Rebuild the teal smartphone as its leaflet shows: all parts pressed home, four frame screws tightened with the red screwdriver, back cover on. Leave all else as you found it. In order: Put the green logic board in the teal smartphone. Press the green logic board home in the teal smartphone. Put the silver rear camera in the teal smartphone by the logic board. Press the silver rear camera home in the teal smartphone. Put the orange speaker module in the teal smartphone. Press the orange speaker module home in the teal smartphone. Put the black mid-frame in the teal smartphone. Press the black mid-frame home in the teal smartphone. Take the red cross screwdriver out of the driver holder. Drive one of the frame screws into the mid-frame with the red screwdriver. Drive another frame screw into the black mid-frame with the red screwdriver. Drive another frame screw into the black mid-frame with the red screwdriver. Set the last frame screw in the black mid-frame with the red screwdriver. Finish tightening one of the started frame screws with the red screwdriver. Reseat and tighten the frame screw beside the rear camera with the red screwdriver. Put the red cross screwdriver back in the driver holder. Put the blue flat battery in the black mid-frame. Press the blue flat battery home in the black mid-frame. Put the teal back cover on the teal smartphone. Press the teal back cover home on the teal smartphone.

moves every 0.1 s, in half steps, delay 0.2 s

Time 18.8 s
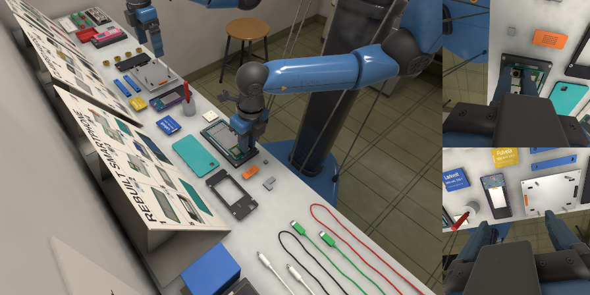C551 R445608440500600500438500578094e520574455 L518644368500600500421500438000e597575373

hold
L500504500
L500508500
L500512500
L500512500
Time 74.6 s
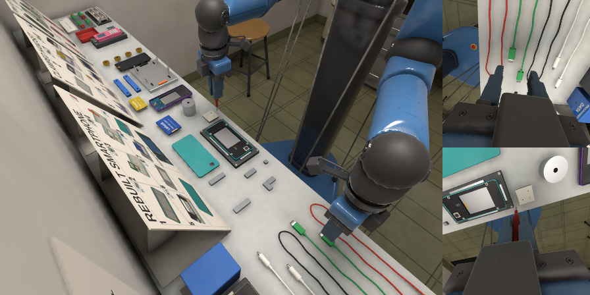C551 R495625403500600500430500571013e542574468 L558629301500600500421500439043e599575370

R491518512502446500500
R494522507502476502500
R497514503
R500504502500498500500
hold
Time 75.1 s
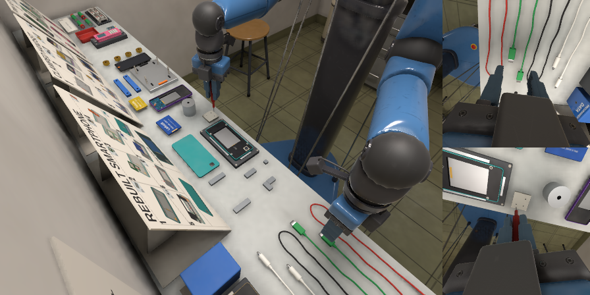C551 R494629406500600501410500544013e543574468 L558629301500600500421500439043e599575370

hold
R502508500
R502516500
R502516500498500500500
R500512500
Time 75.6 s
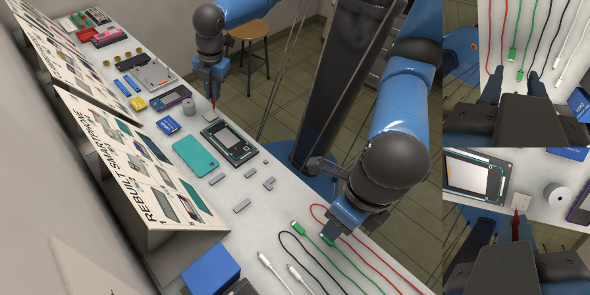C551 R494631406500600500410500543013e543574469 L558629301500600500421500439043e599575370

R500506500
hold
hold
R501482496
R505464489500492500500
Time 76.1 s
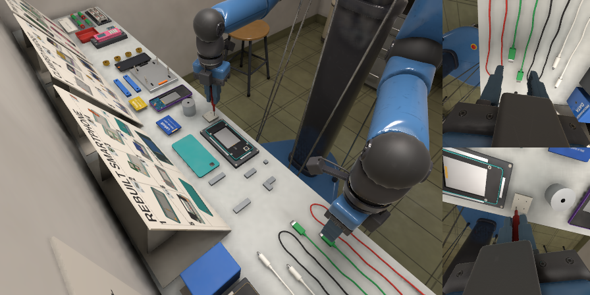C551 R494633406500600500410500543013e543574469 L558629301500600500421500439043e599575370

R508464473500462500500
R513474460500430500500
R514482454500416500500
R513490458500414498500
R513494462500416498500
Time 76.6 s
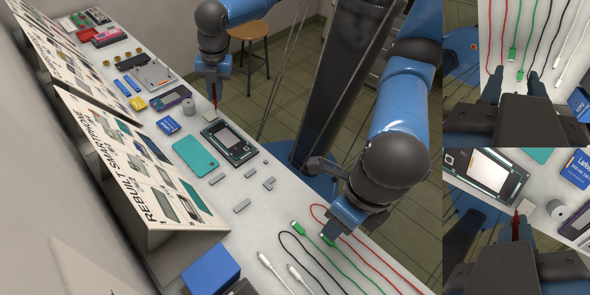C551 R497625397500600500400500492013e539574465 L558629301500600500421500439043e599575370

R512496464500414500500
R512498466500414500500
R510498465500414500500
R510500465498414500500
R512500466498414500500
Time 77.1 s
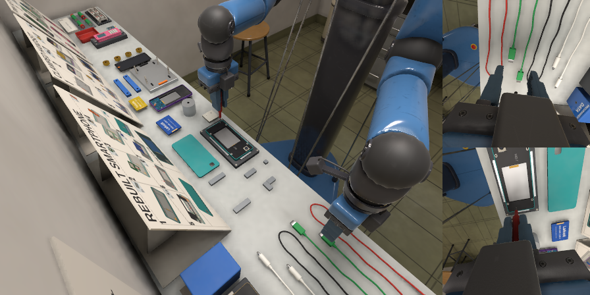C551 R499624388500600501432501426013e535575458 L558629302500600500421500439043e599575370

R511500468500414500500
R510498465500414500500
R512498466500414500500
R512500464498414500500
R512500464498414500500
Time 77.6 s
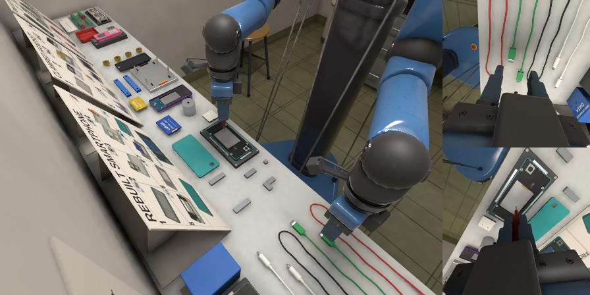C551 R503624377500600501516501401013e532575451 L558629301500600500421500439043e599575370

R513500462500414500500
R513502458500414500500
R514504456500418500500
R510506463500440500500
R508510473498466500500
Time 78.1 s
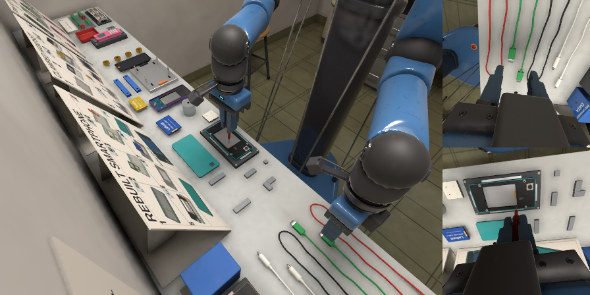C551 R506625367500600501578501438013e530573442 L558629301500600500421500439043e599575370

R505508487498486500500
R502502498500496500500
R500498502
hold
hold
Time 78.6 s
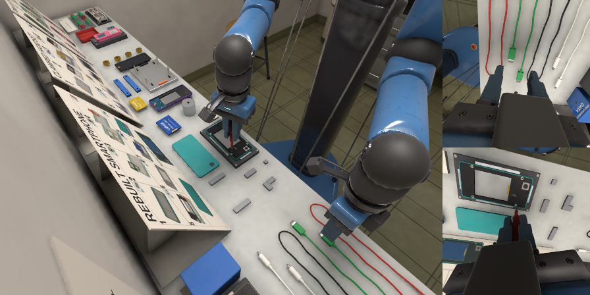C551 R507627363500600500587500451013e529573440 L558629302500600500421500439043e599575370

hold
hold
R498498500
hold
R500500500
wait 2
R500506500
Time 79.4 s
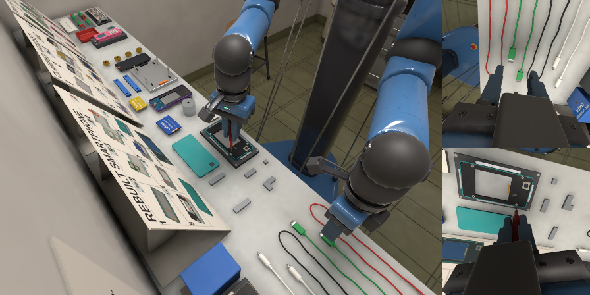C551 R507627363500600500587500451013e529573440 L558629301500600500421500439043e599575370

R500514500
R500514500
R500510500
hold
hold
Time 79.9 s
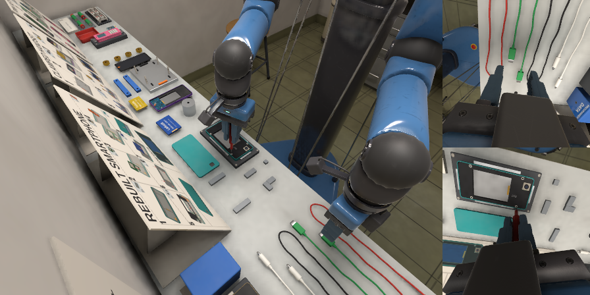C551 R507629363500600500587501451013e529573440 L558629301500600500421500439043e599575370

R500504500
R500506500500508500500
R500506500500550500500
R500506500500594500500
R500506502500614500500
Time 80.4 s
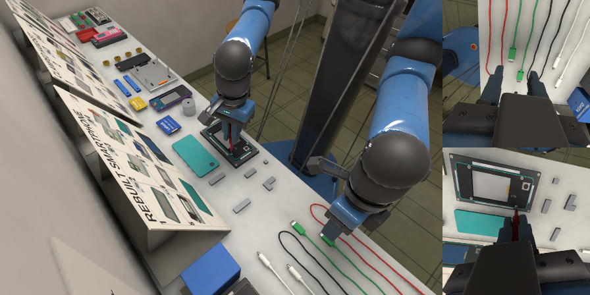C551 R507629363499600500572501430013e529573439 L558629302500600500421500439043e599575370

R500506502500618500500
R500506502500618500500
R500506502500618498500
R500506502500620498500
R500506502500620500500
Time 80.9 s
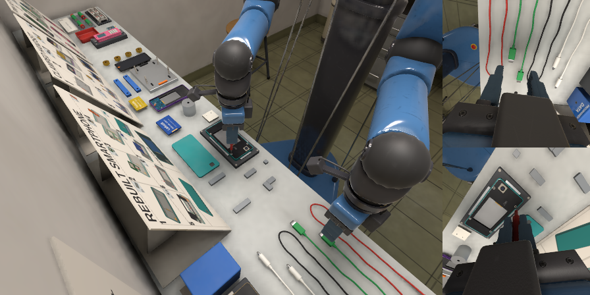C551 R506629363500600500469500405013e529573439 L558629302500600500421500439043e599575370

R500506502500618500500
R500506502502618500500
R500506500502618498500
R500506500500618498500
R500506502500618500500
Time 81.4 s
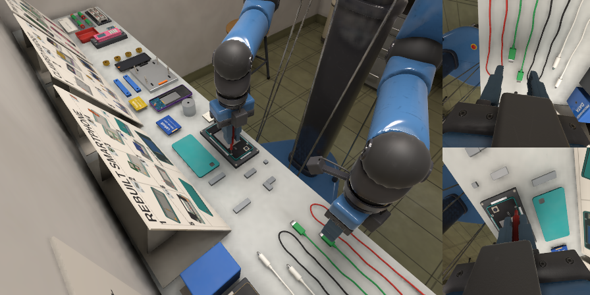C551 R506629363500600500403500476013e529573439 L558629302500600500421500439043e599575370

R502506502500618500500
R502506502500618500500
R500506502500618500500
R500506502500618500500
R500506502500618498500
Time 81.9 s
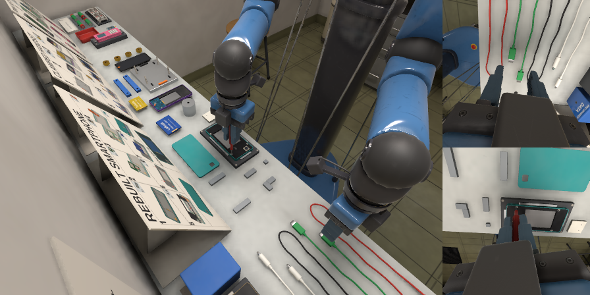C551 R507629363500600500436500577013e529573440 L558629302500600500421500439043e599575370

R500506500500618498500
R500506500500618500500
R500506500500618500500
R500506502500618500500
R500506502500618500500
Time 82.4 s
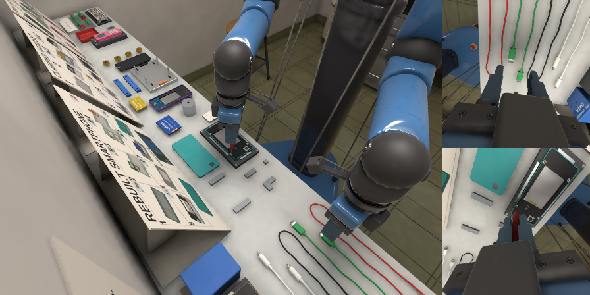C551 R507629363500600500541500591013e529573440 L558629302500600500421500439043e599575370

R500506500500618500500
R500506500500618500500
R500506502500610500500
R500498502500568500500
R500492500
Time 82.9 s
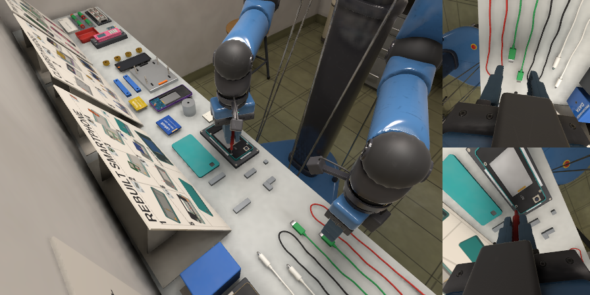C551 R507629363500600500600500498013e529573440 L558629302500600500421500439043e599575370

R500490498500504500500
hold
R500498500
hold
R500500500500492500500
R500504500500450500500
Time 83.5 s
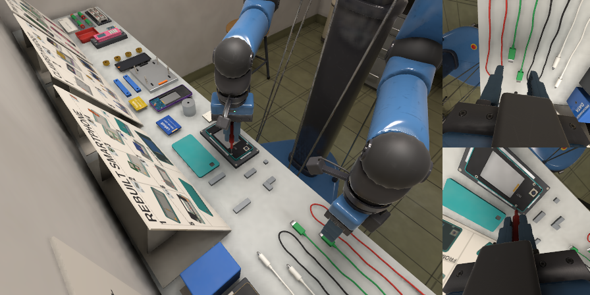C551 R507628363500600500600500494013e529573440 L558629301500600500421500439043e599575370

R500506500500404500500
R500504500500386500500
R500502500500384500500
R500500502500384500500
R500498502500382500500
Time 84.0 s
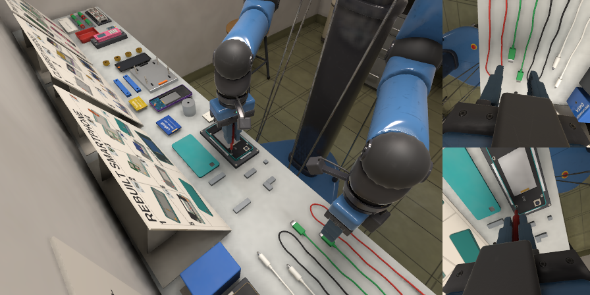C551 R507629363500600500580500560013e529573440 L558629301500600500421500439043e599575370

R500498500500382500500
R500500500500382500500
R500500500500382500500
R500500500502384500500
R500500500502382500500
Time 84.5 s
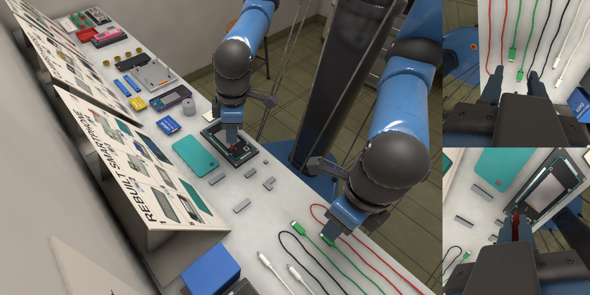C551 R506629363500600499480501598013e529573440 L558629301500600500421500439043e599575370

R500500500500382500500
R500498500500384500500
R500498500500382500500
R500500500500382500500
R500500500500382500500
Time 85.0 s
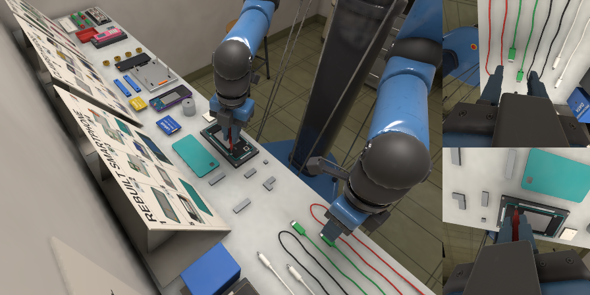C551 R506629363500600500403500525013e529573440 L558629301500600500421500439043e599575370

R500498500500382500500
R500498500500382500500
R500500500500382500500
R500500500500382500500
R500500500500384500500
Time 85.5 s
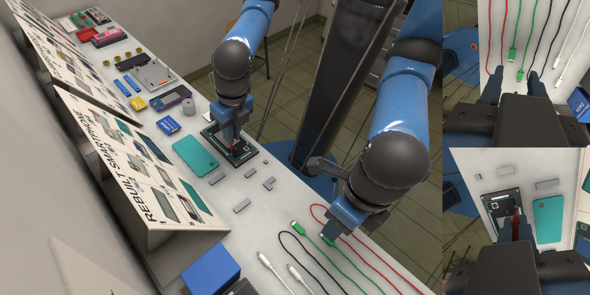C551 R506629363500600500445500417013e529573439 L558629301500600500421500439043e599575370

R502500500500392500500
R502504500500432500500
R500508502500484500500
R500506502500546500500
R500506502500594500500
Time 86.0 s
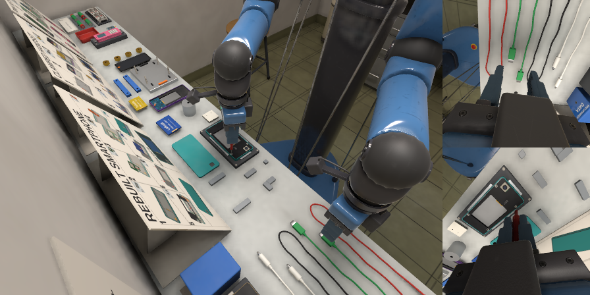C551 R507629363500600500516500401013e529573439 L558629301500600500421500439043e599575370

R500506502500616500500
R500506502500620500500
R500506502500620500500
R500506502500620500500
R500506502500620498500
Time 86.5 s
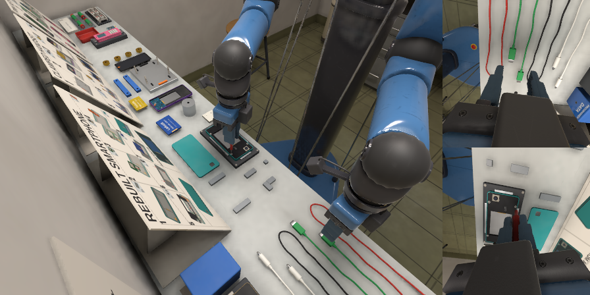C551 R506629363500600500424500435013e529573440 L558629302500600500421500439043e599575370

R500506502500620498500
R500506500500620500500
R500506500500620500500
R502506502500618498500
R500506502500620498500
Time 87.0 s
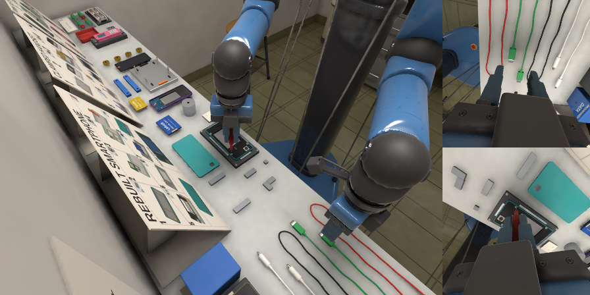C551 R506629363500600499409500541013e529573440 L558629302500600500421500439043e599575370

R500506502500620500500
R500506500500620500500
R500506500500618500500
R500506502500618498500
R500506502500618498500
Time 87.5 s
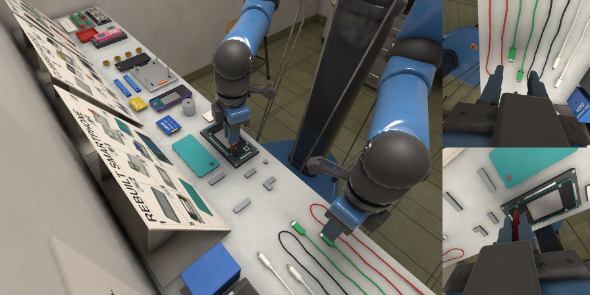C551 R506629363500600499487500599013e529573440 L558629302500600500421500439043e599575370

R500506502500618500500
R500506502500618500500
R500506500500618500500
R500506500502618500500
R500506500500610500500
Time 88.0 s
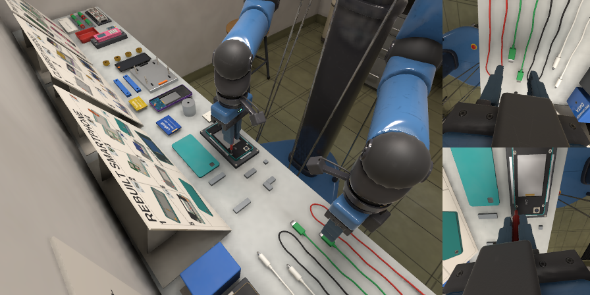C551 R506629363500600499589500545013e529573440 L558629302500600500421500439043e599575370

R500498502500568500500
R500492502500524500500
R500490500500504500500
hold
hold
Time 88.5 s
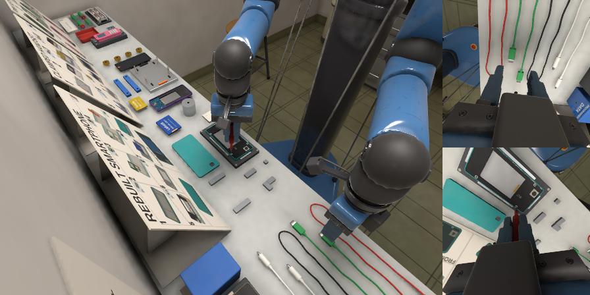C551 R506628363500600500600500494013e529573440 L558629301500600500421500439043e599575370

hold
R500504500500450500500
R500508500500400500500
R500506500500384500500
R500502500500382500500
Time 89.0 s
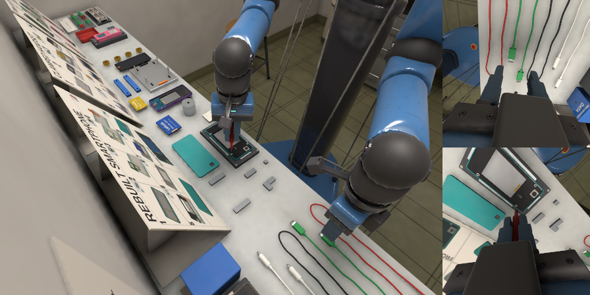C551 R507629363500600500595500531013e529573440 L558629301500600500421500439043e599575370

R500498500500382500500
R500498500500382500500
R500500500500384500500
R500500500500384500500
R500500500500382500500
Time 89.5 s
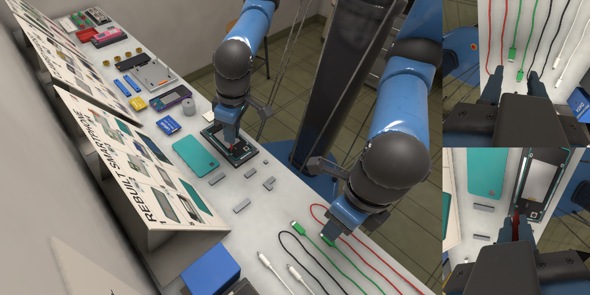C551 R507629363500600499525501597013e529573440 L558629301500600500421500439043e599575370

R500500500500382500500
R500500500502382500500
R500498500502382500500
R500500500500382500500
R500500500500384500500
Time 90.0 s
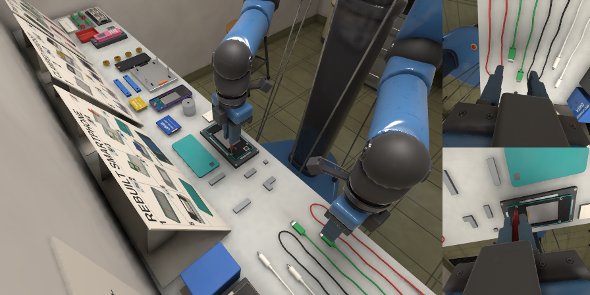C551 R507629363500600500417500555013e529573440 L558629301500600500421500439043e599575370

R500500502500384500500
R500500502500382500500
R500498500500382500500
R500498500500382500500
R500500500500382500500
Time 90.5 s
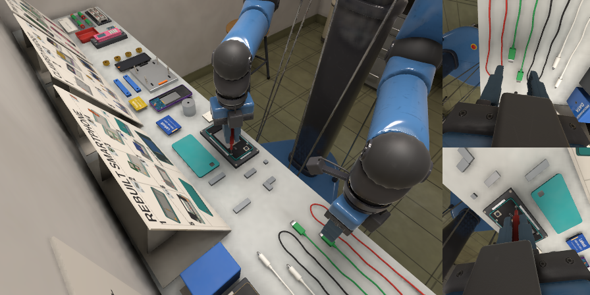C551 R506629363500600500414500449013e529573440 L558629301500600500421500439043e599575370

R500500500500382500500
R500498500500382500500
R500500500500390500500
R500504500500432500500
R500508500498486500500
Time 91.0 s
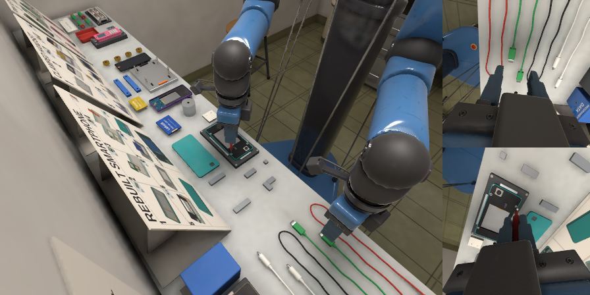C551 R506629363500600501497501400013e529573439 L558629301500600500421500439043e599575370

R502508500500548500500
R502506502500594500500
R500504502500614500500
R500504502500620498500
R500504502500620498500
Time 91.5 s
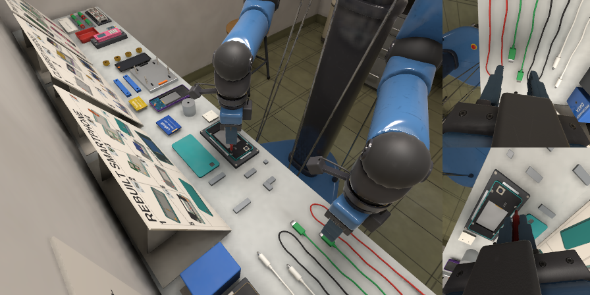C551 R506630363500600500459500409013e529573440 L558629302500600500421500439043e599575370

R500504502500618500500
R500504500500618500500
R500504500500620500500
R500504500500618500500
R500504500500618500500
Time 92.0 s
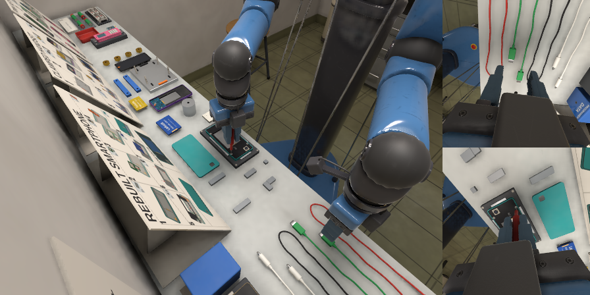C551 R506630363500600500400500498013e529573440 L558629302500600500421500439043e599575370

R500504500500618498500
R500504500500618498500
R502504500500618500500
R502504500500618500500
R502504500498618500500
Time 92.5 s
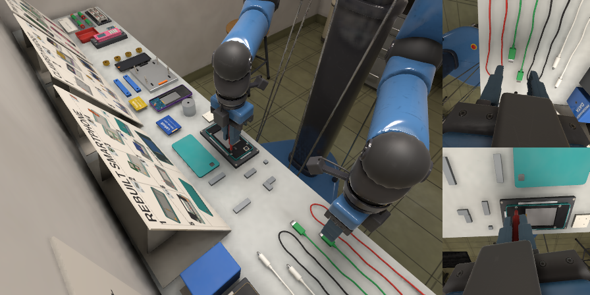C551 R506630363500600500455500589013e529573439 L558629302500600500421500439043e599575370

R500504500498618500500
R500504500498618500500
R500504498498618500500
R500504498500618500500
R500504498500618500500
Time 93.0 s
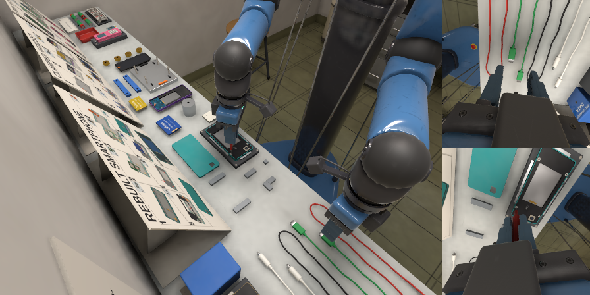C551 R506630363499600500561500579013e529573440 L558629302500600500421500439043e599575370

R500504500498618500500
R500502500498610500500
R500494500498568500500
R500488500500524500500
R500490500
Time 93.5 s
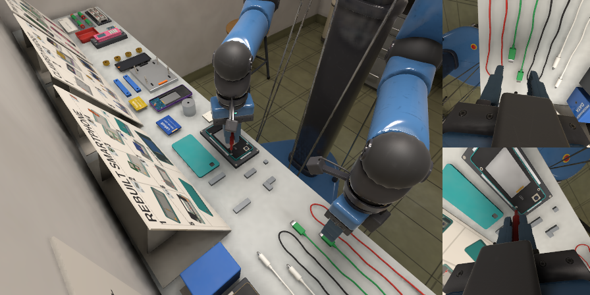C551 R507630363500600500600500498013e529573440 L558629302500600500421500439043e599575370

hold
hold
R500502500500450500500
R500506500500400500500
R500506498500384500500
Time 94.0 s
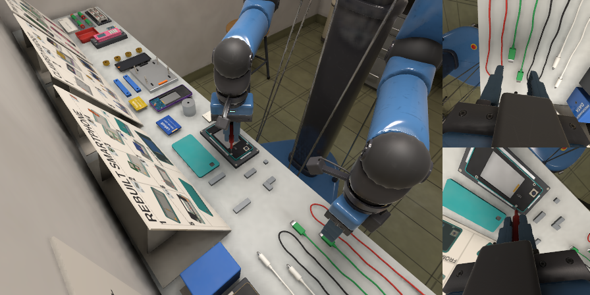C551 R506628363500600500600500509013e529573440 L558629301500600500421500439043e599575370

R500502500500382500500
R500498500498382500500
R500500500500382500500
R500500502500382500500
R500498500500384500500
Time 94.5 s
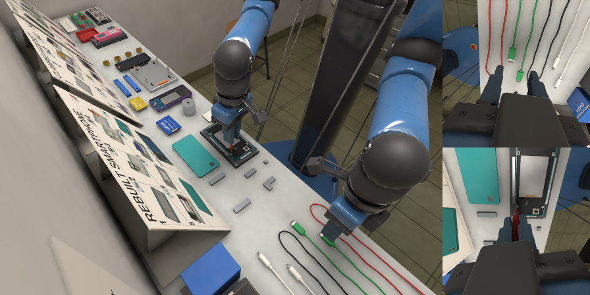C551 R506629363500600499546501589013e529573440 L558629301500600500421500439043e599575370

R500498500500382500500
R500500500500382500500
R500500502500382500500
R500500502502384500500
R500500500502384500500
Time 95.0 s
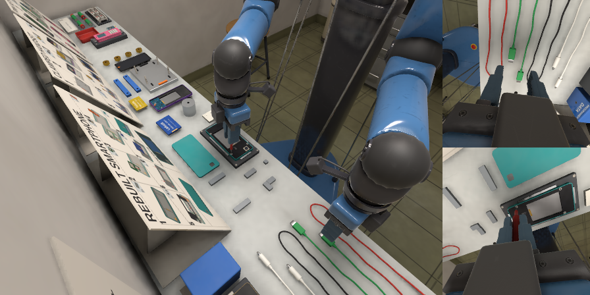C551 R506629363500600499440501580013e529573440 L558629301500600500421500439043e599575370

R500500500500382500500
R500498500500382500500
R500498500500382500500
R500500500500382500500
R500500500500382500500
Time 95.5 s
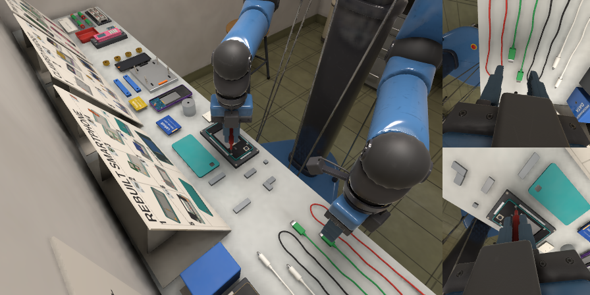C551 R506629363500600500402500480013e529573440 L558629301500600500421500439043e599575370

R500498500500382500500
R502498500500382500500
R502500500500382500500
R500502500500392500500
R500504500500434500500
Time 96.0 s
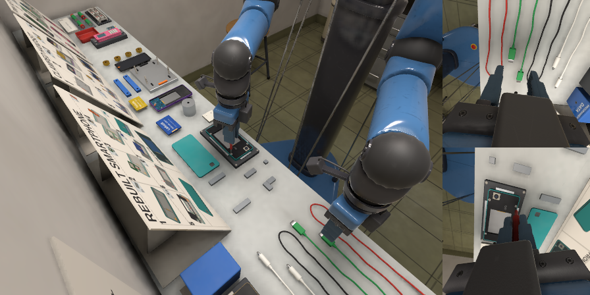C551 R506629363500600500476500403013e529573439 L558629301500600500421500439043e599575370

R500506500500484500500
R500506500500546500500
R500504500498594500500
R500504500498614500500
R500504500500620500500
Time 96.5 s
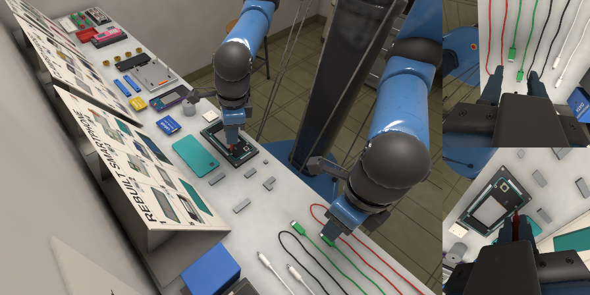C551 R506630363500600500480500402013e529573439 L558629302500600500421500439043e599575370

R500504500500620500500
R500504500500620500500
R500504500498620500500
R500504500498620500500
R500504500500620500500
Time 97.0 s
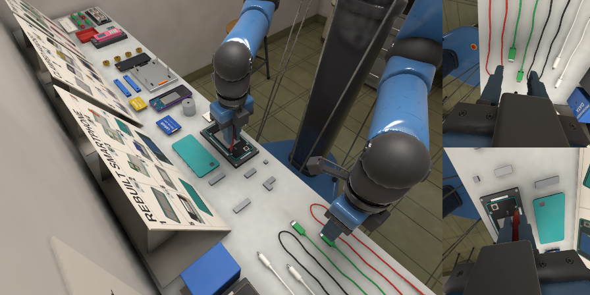C551 R506630363500600500407500464013e529573440 L558629302500600500421500439043e599575370

R500504500500620500500
R500504500498620500500
R500504500498620500500
R500504500500620500500
R500504500500620500500
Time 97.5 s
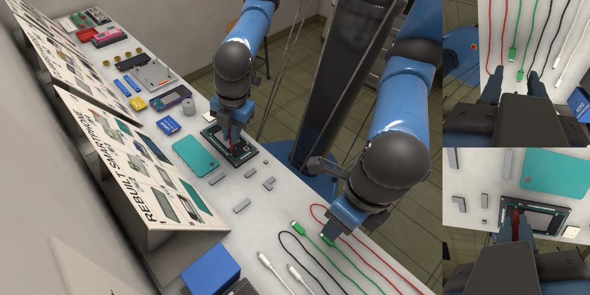C551 R506630363500600500427500569013e529573440 L558629302500600500421500439043e599575370

R500504500498620500500
R500504500498620500500
R500504498500620500500
R500504498500620500500
R500504500498620500500
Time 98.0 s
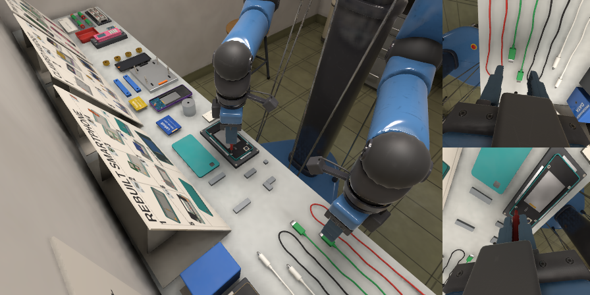C551 R507630363500600500530500595013e529573439 L558629302500600500421500439043e599575370

R500504500498620500500
R500504500500620500500
R500502500500612500500
R500494500500570500500
R500488500500526500500
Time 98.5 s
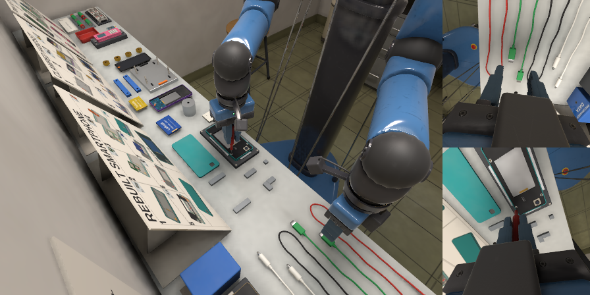C551 R507630363500600500600500505013e529573440 L558629302500600500421500439043e599575370

R500488500
hold
hold
hold
R500504498500450500500
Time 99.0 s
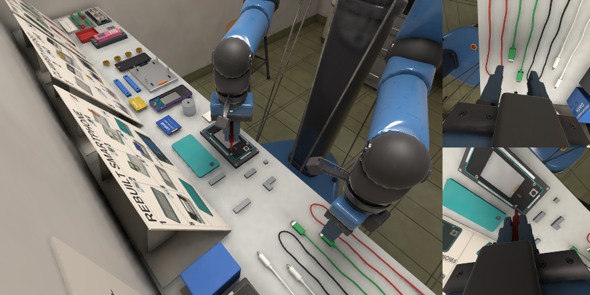C551 R507628363500600500600500494013e529573440 L558629301500600500421500439043e599575370

R500508498500400500500
R500506500500384500500
R500502502500384500500
R500500502500382500500
R500500500498382500500
